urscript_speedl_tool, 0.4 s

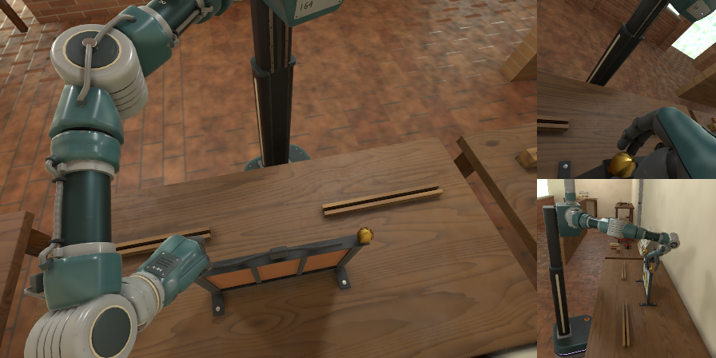R -164 498 101, 1 100 0, 38 -1 92, 32, tips 15 23 125, 24 70 126, 7 70 125, -10 40 66, -21 39 59. Base. Camera 775, -3 87 50, 100 3 0

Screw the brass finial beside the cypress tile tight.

speedl(in_tool([0.000, -0.001, 0.000, 0.00, 0.00, -0.95]), a=5)
rq_move(170)
set_thumb([0.000, 0.000, 0.000])
set_index([0.000, 0.000, 0.000])
set_middle([0.000, 0.000, 0.000])
set_ring([0.000, 0.000, 0.000])
set_little([0.000, 0.000, 0.000])
set_base([0.000, 0.000, 0.000])
